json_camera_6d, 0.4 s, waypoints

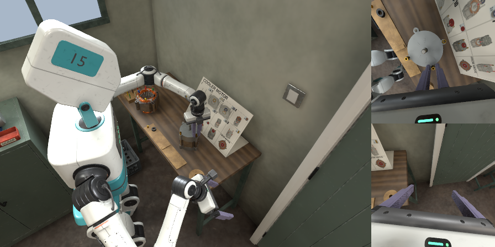R 143 304 903, 58 40 71, 32 69 -64, 128. L 59 58 1257, 0 68 73, 94 -25 23, 18. Camera 1891, 0 -68 -73
{"right": {"position": [0.143, 0.304, 0.903], "rotation": [0.753, -0.599, -0.273, 0.319, 0.695, -0.644], "gripper": 0.128}, "left": {"position": [0.059, 0.058, 1.257], "rotation": [-0.341, -0.688, 0.641, 0.940, -0.249, 0.233], "gripper": 0.018}}

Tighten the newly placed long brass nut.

{"right": {"position": [0.144, 0.304, 0.904], "rotation": [0.753, -0.599, -0.273, 0.319, 0.695, -0.644], "gripper": 0.128}, "left": {"position": [0.059, 0.058, 1.257], "rotation": [-0.341, -0.688, 0.641, 0.940, -0.249, 0.233], "gripper": 0.000}}
